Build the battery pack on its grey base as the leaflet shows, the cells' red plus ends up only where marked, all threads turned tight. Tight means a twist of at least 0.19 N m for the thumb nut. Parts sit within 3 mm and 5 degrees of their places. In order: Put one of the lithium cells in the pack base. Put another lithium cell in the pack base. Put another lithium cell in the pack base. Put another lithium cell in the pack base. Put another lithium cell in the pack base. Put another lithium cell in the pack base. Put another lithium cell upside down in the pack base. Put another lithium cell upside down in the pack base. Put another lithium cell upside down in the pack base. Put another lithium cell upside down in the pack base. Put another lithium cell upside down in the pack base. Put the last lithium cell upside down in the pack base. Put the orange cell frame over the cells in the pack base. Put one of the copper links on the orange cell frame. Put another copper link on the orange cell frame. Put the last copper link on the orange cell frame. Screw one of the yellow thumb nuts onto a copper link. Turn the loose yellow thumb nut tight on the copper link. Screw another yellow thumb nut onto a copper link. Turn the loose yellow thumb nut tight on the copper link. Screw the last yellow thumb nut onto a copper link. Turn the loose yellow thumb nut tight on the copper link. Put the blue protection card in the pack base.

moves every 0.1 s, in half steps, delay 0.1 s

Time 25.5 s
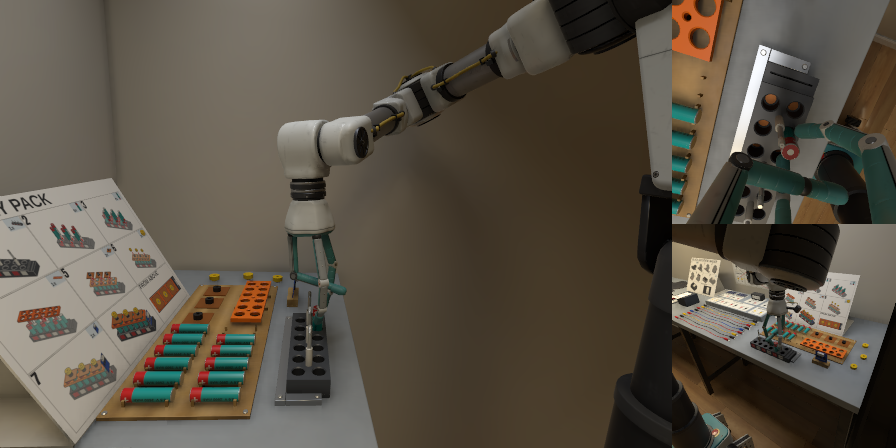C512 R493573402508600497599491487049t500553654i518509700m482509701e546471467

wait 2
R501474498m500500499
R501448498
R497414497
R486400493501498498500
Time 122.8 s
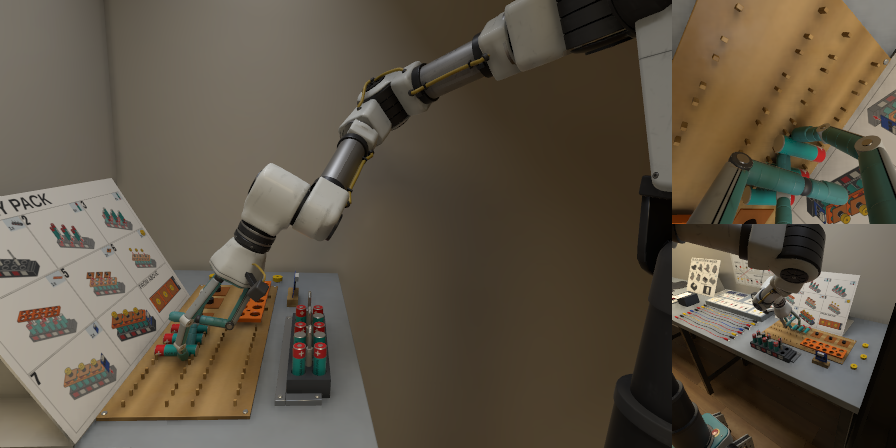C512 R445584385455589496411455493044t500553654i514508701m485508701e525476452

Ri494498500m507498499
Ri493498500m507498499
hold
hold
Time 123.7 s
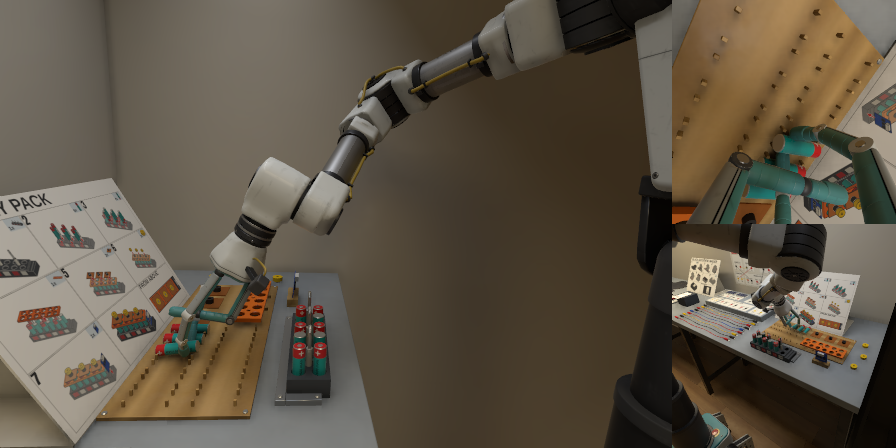C512 R445580385455589496411455491043t500553654i513506703m486507702e525475453

R526440504545410497500e496432516
R530452505555388497500e495432512
R535462508561376497500
R535466508561370497500e503450512
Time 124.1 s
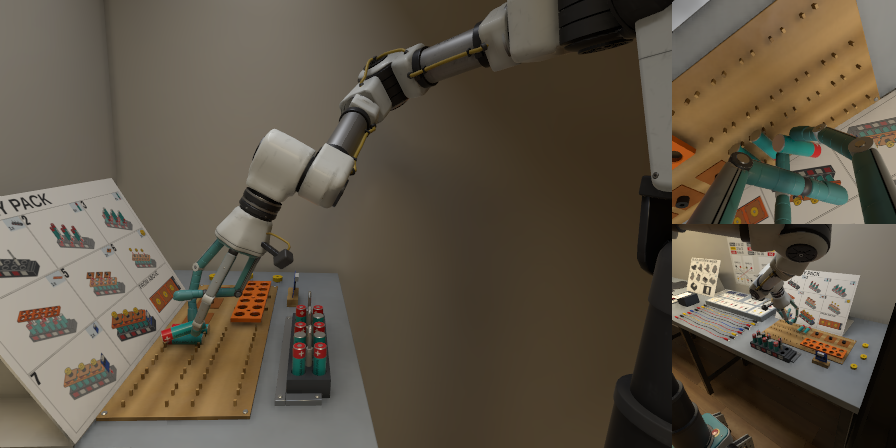C512 R448572386457590496422461451043t500553654i513506703m486507702e525465455

R535470508561366497500e512470516
R537470507559364496500e516478517
R539474507557364496500e521484519
R539478509554364495500e521484519
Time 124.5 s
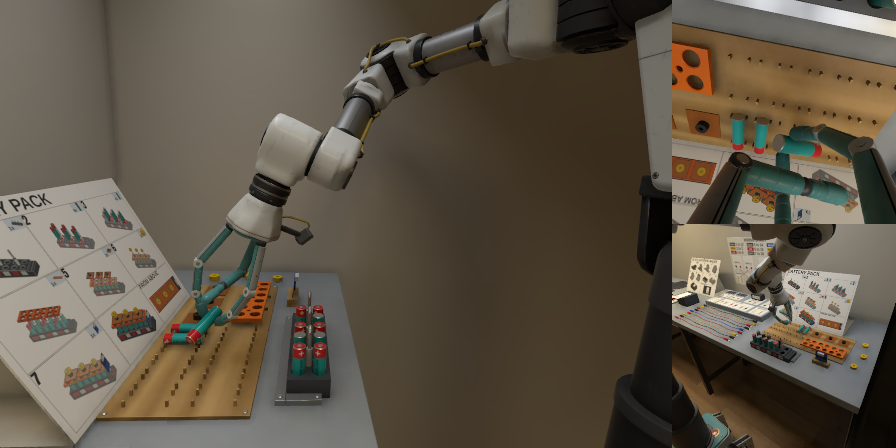C512 R454567387462592497486491401043t500553654i513506703m486507702e526459457

R542488510554362495500e521492517
R542496510552362495500e520500516
R542504510550360496500e518496514
R541510508549360496500e520502516
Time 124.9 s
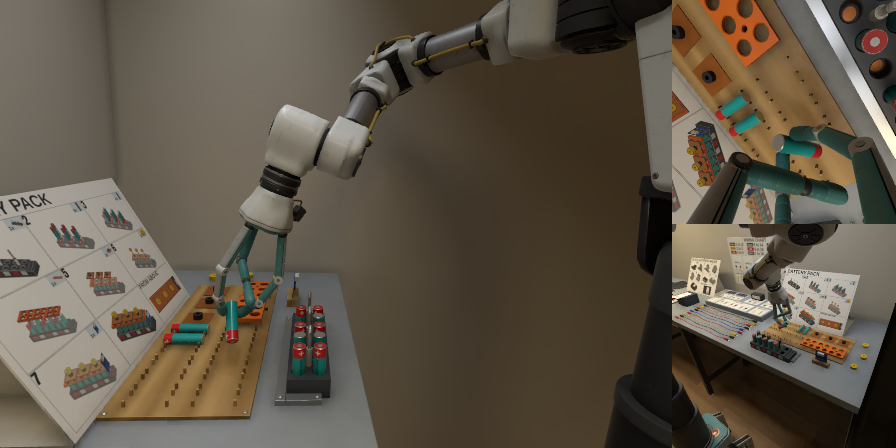C512 R461566389467594497556518419043t500553654i513506703m486507702e528457460

R541514508546360495500e515502511
R539516509542366496500e517510510
R539520509532396496500e517510510
R538524505522432497500
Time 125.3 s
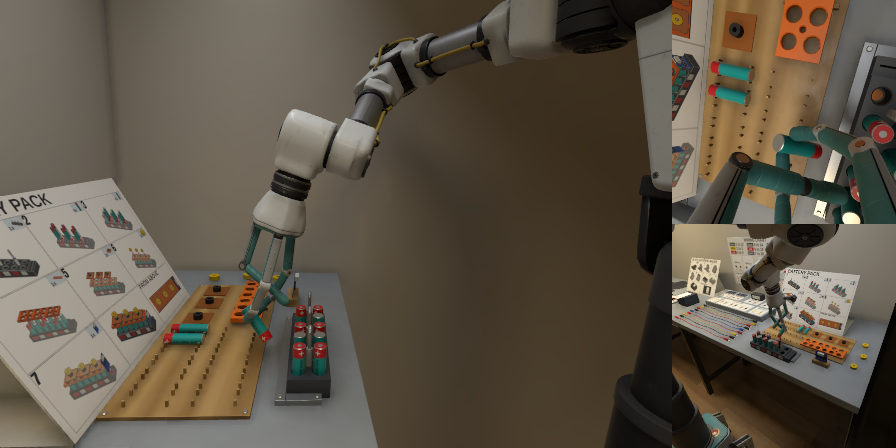C512 R466568391471596498593528476043t500553654i513506703m486507702e531457461

R530518503510464500500
hold
hold
hold
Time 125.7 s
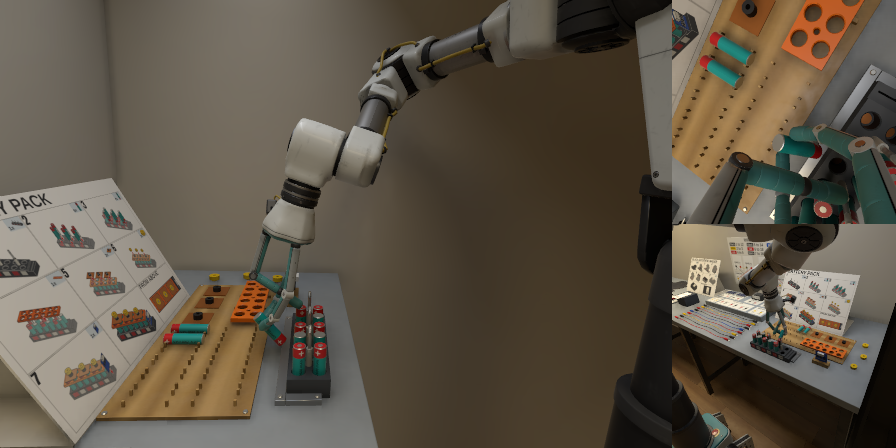C512 R471571391472596498596528508043t500553654i513506703m486507702e532459462

hold
R508500498
R510502500501502496500
R512496499503502479500
R508490500506500459500
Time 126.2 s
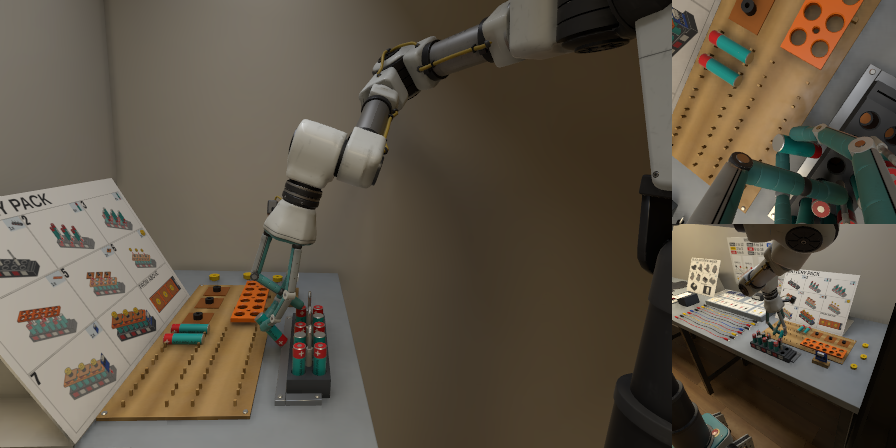C512 R472572392473596498596527508043t500553654i513506703m486507702e533459462

R506484499506500443500
R505482497506500435500
R507484494506500433500
R511486495505500431500
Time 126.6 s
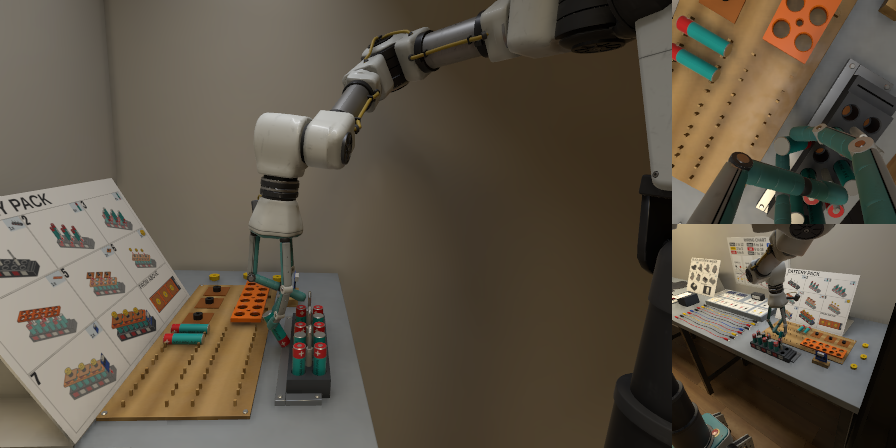C512 R474571393497600501600503508043t500553654i513506703m486506702e524454456

R513490495505500431500
R515492494506502433500
R513476493504502451500e449508434
R511460493502508475500e479490474
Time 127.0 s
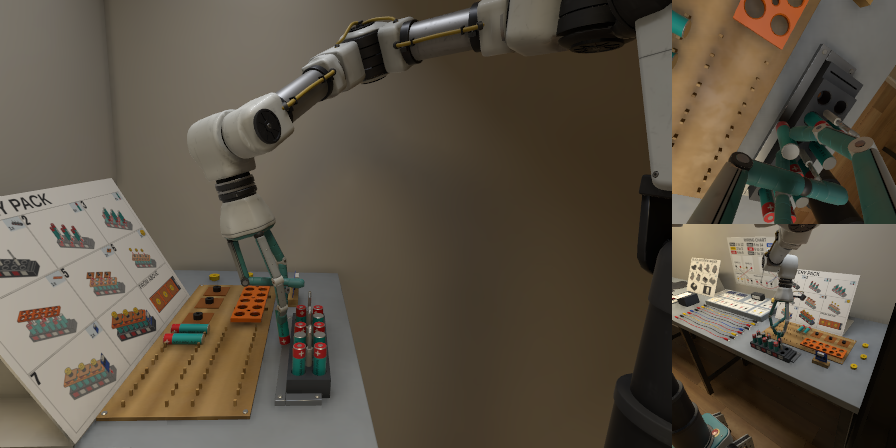C512 R478570393534594503594466507042t500553654i513506703m486506702e512453444

R516458500504532501500e522474530
R529468509509560518500e554472569
R538482513511586526500e581476595
R543492514509596529500e595484600
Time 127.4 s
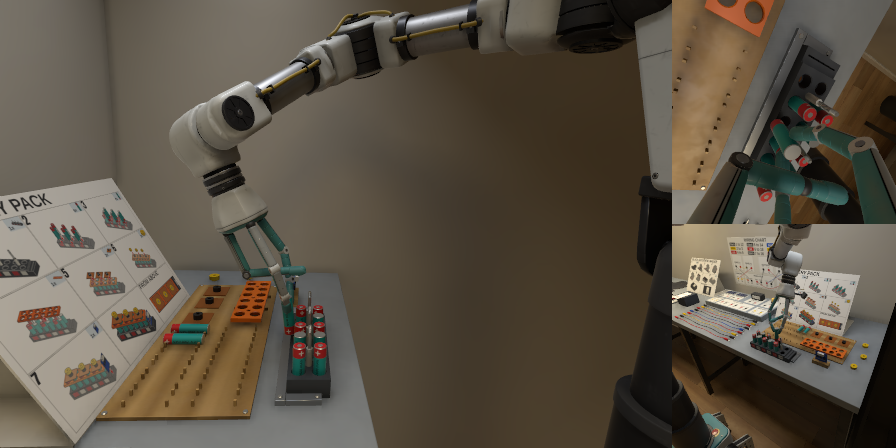C512 R480564392541591500591459494042t500553654i513506703m486506702e512451444

R540496511504588524500e590490587
R532496506500572516500e576500566
R521496501499548511500
hold
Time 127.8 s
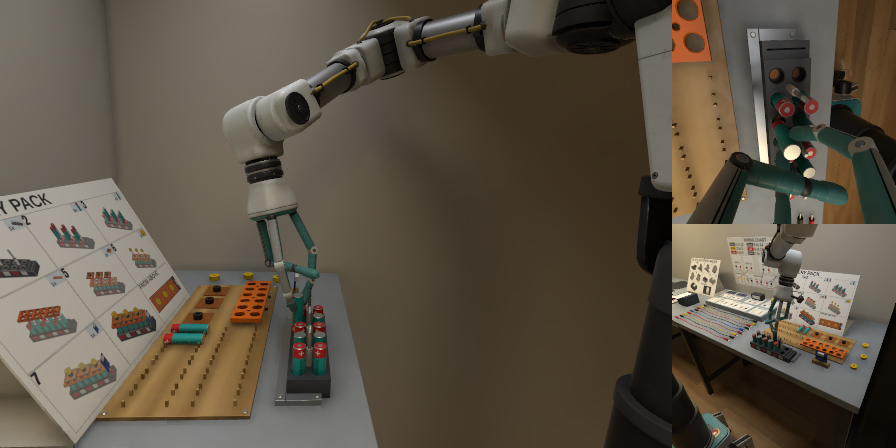C512 R485564394525596488582473451042t500553654i513506703m486506702e525448458

R505496497
R503498497500504500500
R503498497
hold
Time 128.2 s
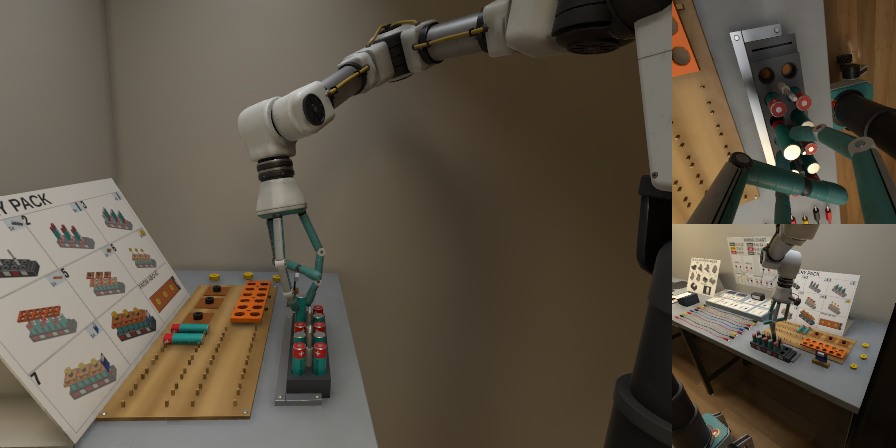C512 R486564394521597485577474441042t500553654i513506703m486506702e529449460

hold
R501502498502500500500
R501506498506500499500
R501510498
R501510498
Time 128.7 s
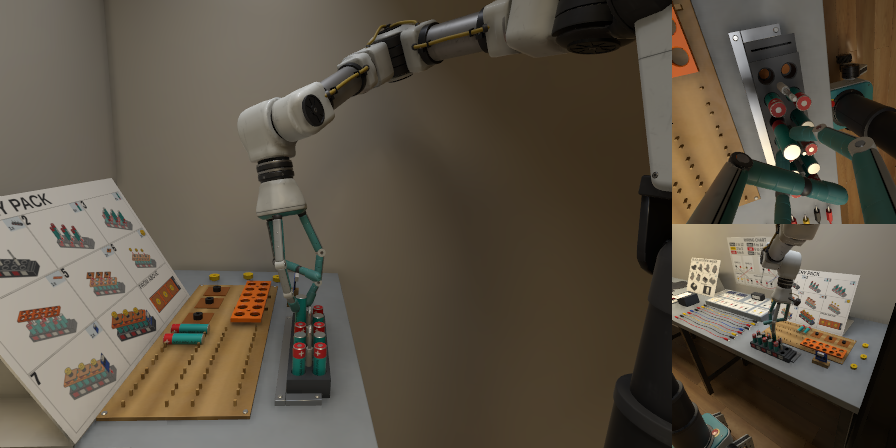C512 R486564394521597485576474441042t500553654i513506703m486506702e528449460

R501512498
R502514500
R502520500497500497500
R500526500494500491500
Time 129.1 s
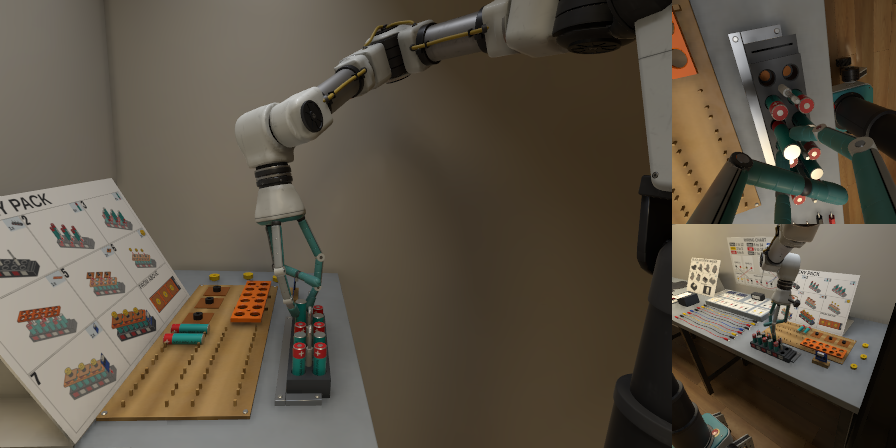C512 R486567394522597487576475440042t500553654i513506703m486506702e527450459

R498530500490500486500
R497530503487500483500
R498522500488500486500
R500512500
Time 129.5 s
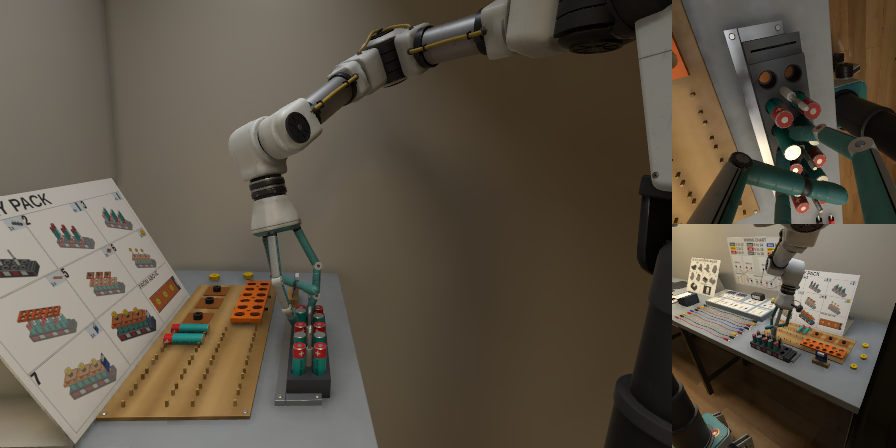C512 R486571394528594483575467442042t500553654i513506703m486506702e524453457

hold
hold
hold
Ri503502500m497502500
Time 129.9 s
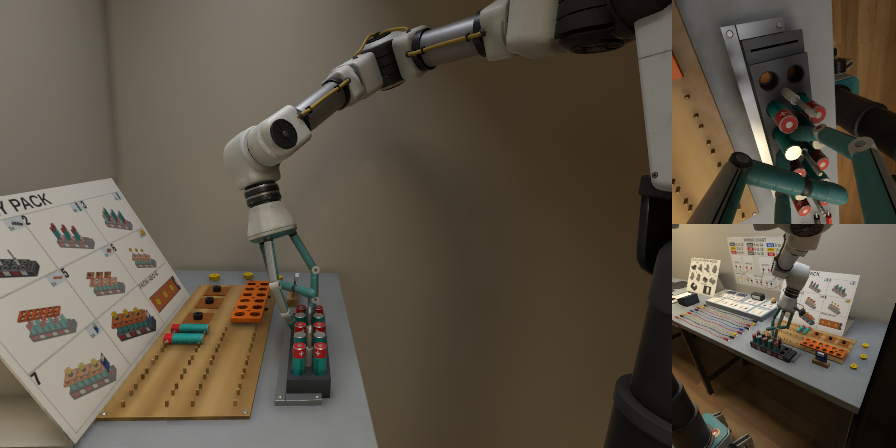C512 R486573394531593479573463443042t500553654i513506703m486506702e524454456

Ri504503500m495503500
Ri505503500m494503500
Ri502501500m498501500
Ri500500499m501500499
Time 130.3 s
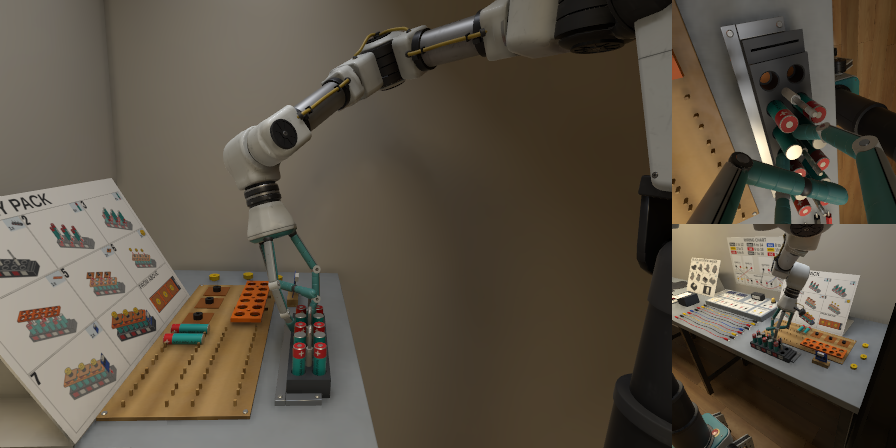C512 R486573394531593480573463443049t500553654i517508703m481509702e524454456

Ri500501498m502500498
hold
Ri500501498
Rm500501499
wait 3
R504474499
R501450498502504500500e508476508
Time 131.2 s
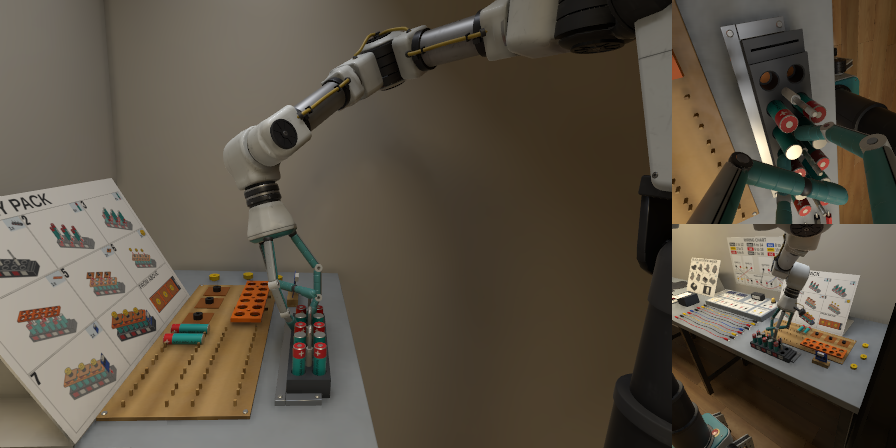C512 R486573394531593480573463443049t500553654i517509700m483510699e524454456

R489424499507516502500
R477418498514536505500
R456438497523568509500
R439466497528598514500e512480507
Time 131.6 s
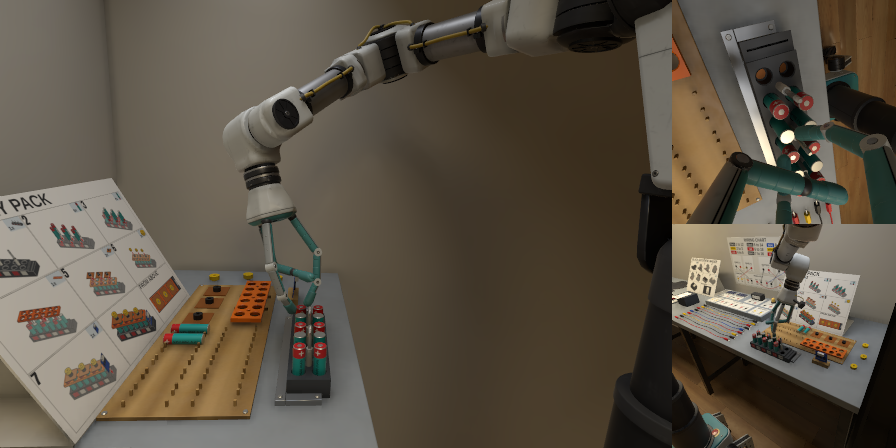C512 R484564394529594480569465437049t500553654i517509700m483510699e526449458

R429490495529620518500e508488506
R424500494526630520500e505496505
R424504494518636522500e505504505
R424504494510638524500e503512503
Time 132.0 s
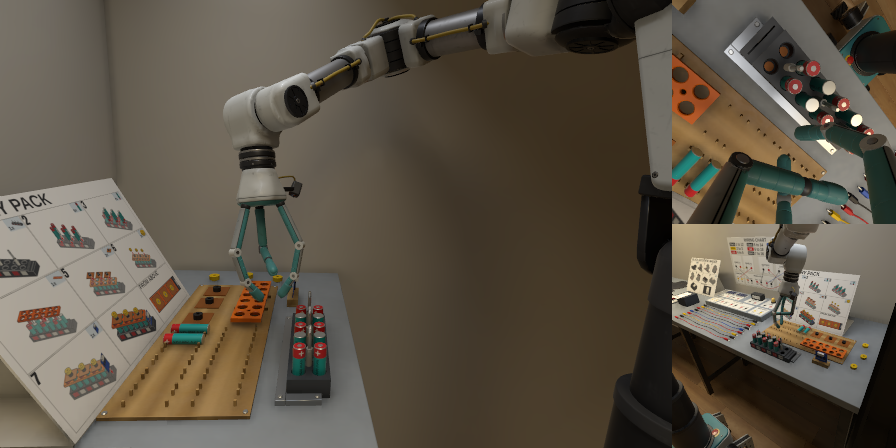C512 R472561394511598484525482405049t500553654i517510700m483510699e527447459

R422506495500638527500
R424508494493638529500
R426516494485636531500
R433528494477634532500
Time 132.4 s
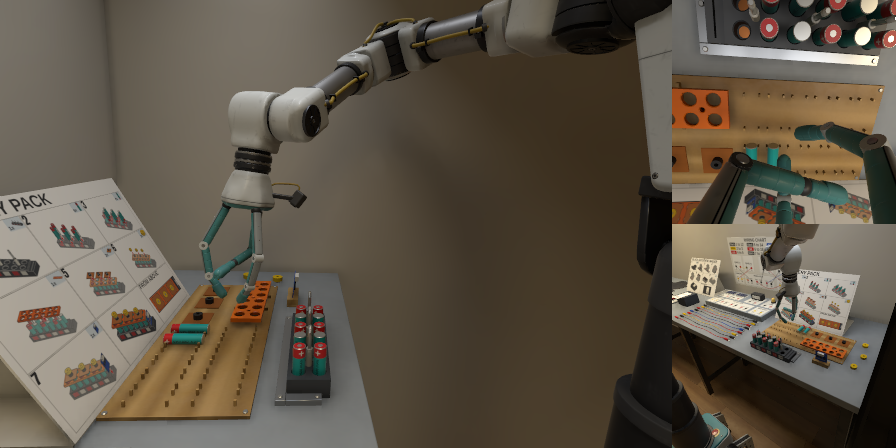C512 R458562394487598489456484412049t500553654i517510700m483510699e527449459

R443546496469632532500e511572501
R457560494463624534500
R474564496468594529500
R487558497478560520500
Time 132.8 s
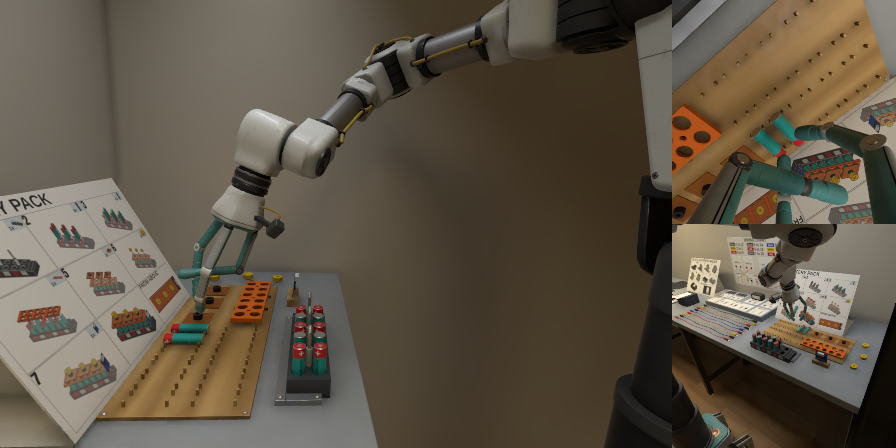C512 R446568394464593495413464465049t500553654i517510700m483510699e528460459

R495540497488530511500
hold
R499508496
hold
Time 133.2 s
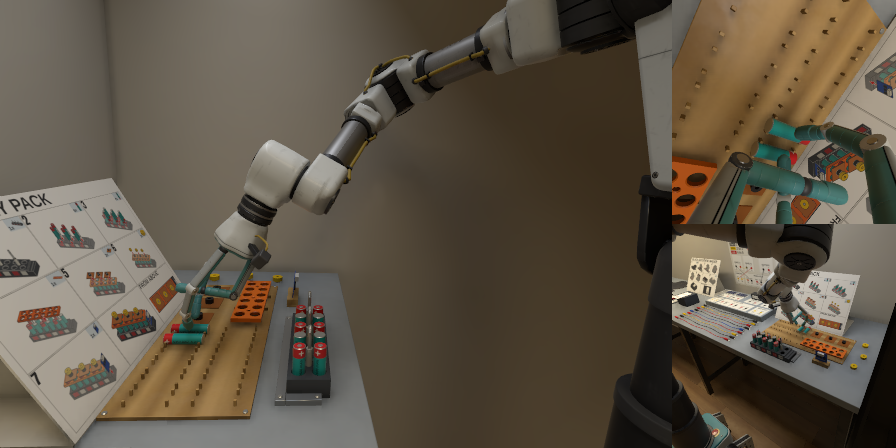C512 R444576394455589497411455492049t500553654i517510700m483510699e529468458

hold
hold
R504514499
R506528499498500500500
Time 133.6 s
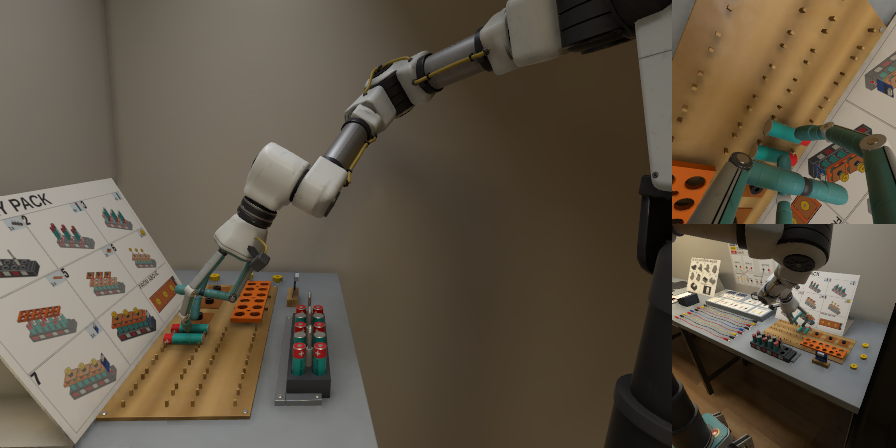C512 R444576394455589497411455493049t500553654i517510700m483510699e529468458

R506542499
R503542497
R503530497
hold
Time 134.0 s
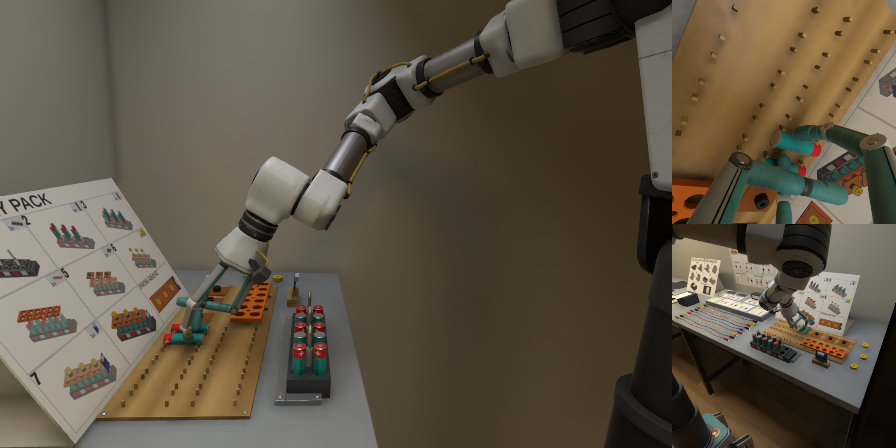C512 R444582394455589496411455493049t500553654i517510700m483510699e528471457

hold
hold
hold
Ri496498501m504498501
hold
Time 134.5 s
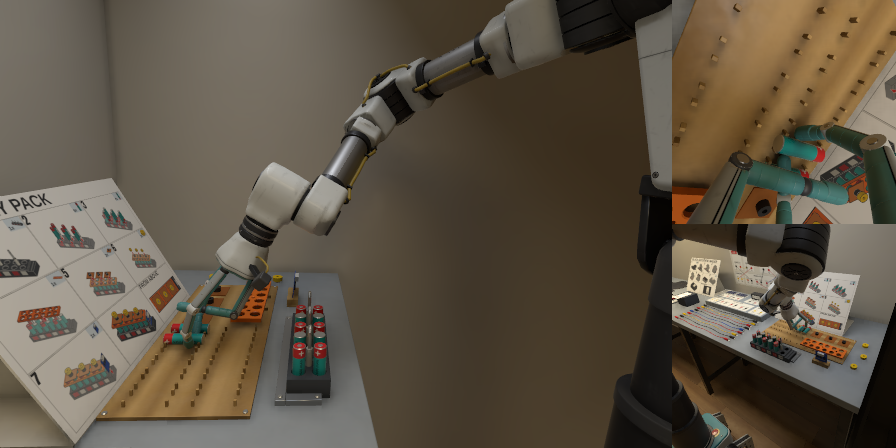C512 R444584394455589496411454493049t500553654i517510700m483510699e528473456

Ri495497501m504498501
Ri494497499m505497500
Ri493496499
Ri493496499m506497500
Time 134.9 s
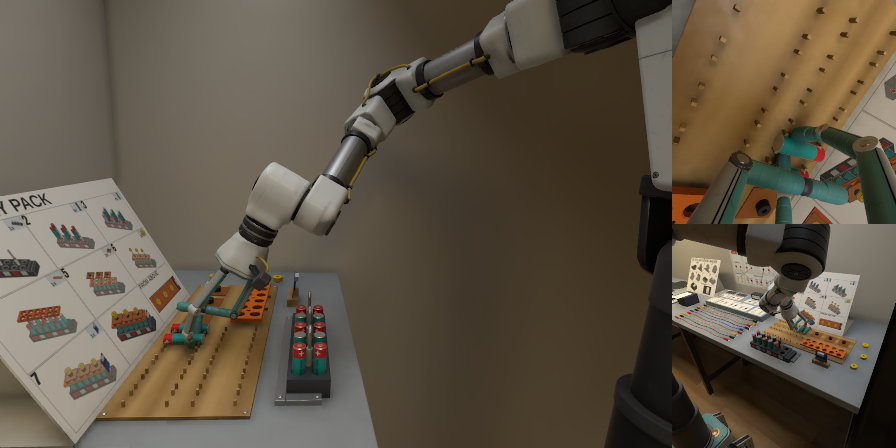C512 R444584394454589496411454493044t500553654i513507701m485508701e528473456

Ri493497499m507498499
hold
Ri494498498
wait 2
Ri489495497m511496497
Ri489496497
hold
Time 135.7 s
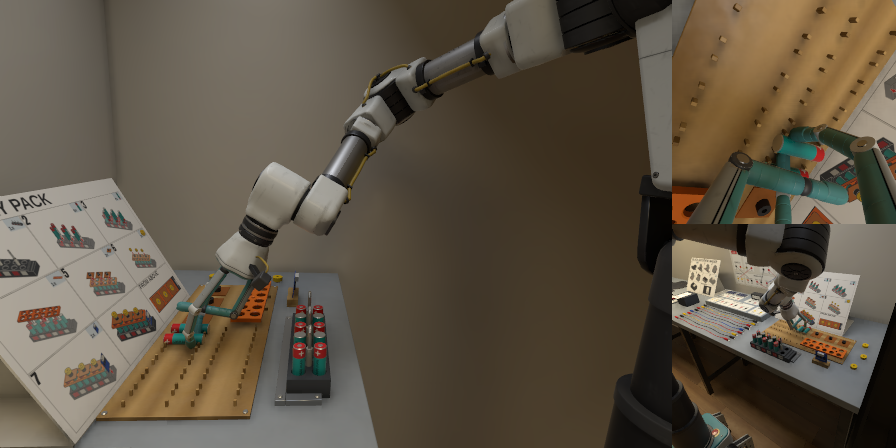C512 R444584394454589496411454493043t500553654i512506702m485507702e528473456

Ri488498496
Ri487499496
Ri487500496
hold
